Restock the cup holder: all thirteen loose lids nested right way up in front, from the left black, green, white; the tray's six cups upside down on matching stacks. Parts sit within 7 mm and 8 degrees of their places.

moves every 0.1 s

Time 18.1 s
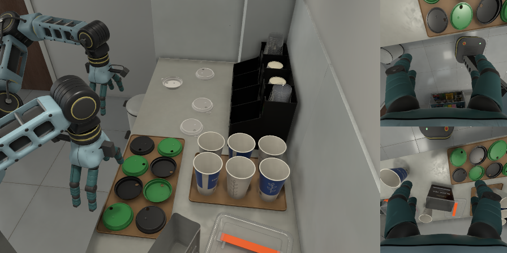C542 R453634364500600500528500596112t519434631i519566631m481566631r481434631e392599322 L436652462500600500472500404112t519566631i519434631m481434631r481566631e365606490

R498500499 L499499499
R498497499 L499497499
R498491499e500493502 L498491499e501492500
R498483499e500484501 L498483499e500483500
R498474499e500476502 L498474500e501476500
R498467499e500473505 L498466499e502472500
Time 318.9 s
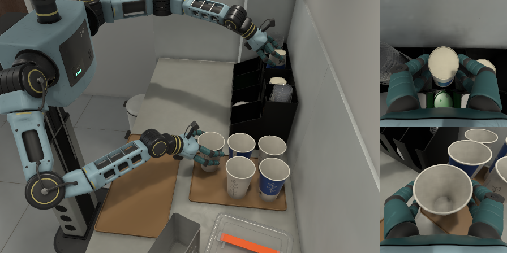C542 R520686437577550539545500411085t519450631i519551631m481551632r481449632e411661377 L586648522576564489487500401047t519531631i519468631m481467631r481533631e476611564

Rt500512500i500488500m500489500r500511500 Lt500503500i500497500m500497500r500503500
Rt500501500i500499500m500496500r500504500 Lt500505500i500495500m500495500r500505500
Rt500503500i500495500m500498500r500502500 Lt500512500i500488500m500489500r500511500
Ri500494500 Lt500510500i500490500m500491500r500509500
Rm500499500 Lm500494500
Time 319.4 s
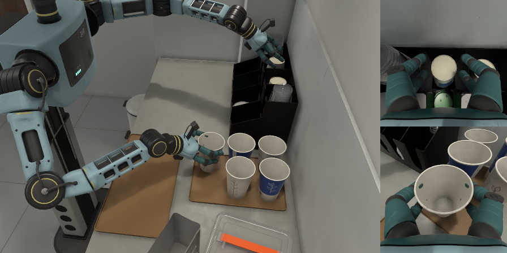C542 R520686437577550539545500411076t519454631i519547631m481544631r481457631e411661377 L586648522576564489486500401067t519542631i519459631m481459631r481542631e476611564

Ri500495501
hold
Lm500496499
Lm500495499
hold
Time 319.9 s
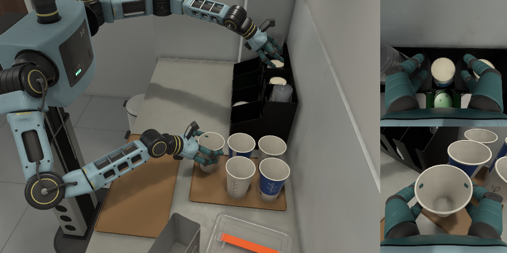C542 R520686437577550539545500411074t519455631i519546631m481543631r481457631e411661377 L586648522576564489487500401071t519544631i519456631m481458631r481544631e476611564

Lm500494500
L497497502
Rt500505500i500494500m500497500r500503500 L491485503m500494500
L482472504501500501500m500494499
L462468506m500493499
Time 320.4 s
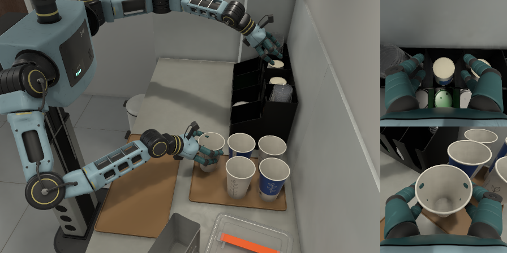C542 R520686437577550539545500411072t519456631i519545631m481542631r481458631e411661377 L583644523576565490487500401071t519544631i519456631m481453631r481544631e475610566

R498498501 L442474506500500501500m500499500
R498491500 L431481502495499501500m500503501
R499480500 L430487494487497502500
R499463500 L440491481473492506500m500503500e476499530
R500449500 L453495469459488511500
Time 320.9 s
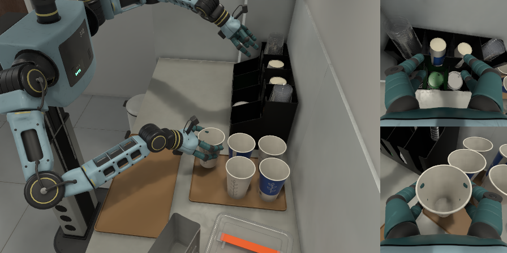C542 R520680437577550539545500411071t519457631i519544631m481542631r481458631e412660376 L560637522575564485490488401072t519544631i519456631m481455631r481544631e464607584

R501436501 L463498459449485516500
R503431503502501501500 L468499453445484520500
R505437508511507506500 L469499450445484524500
R507449511523514513500 L470499450445485527500
R508462513534522519500 L470499449447486530500
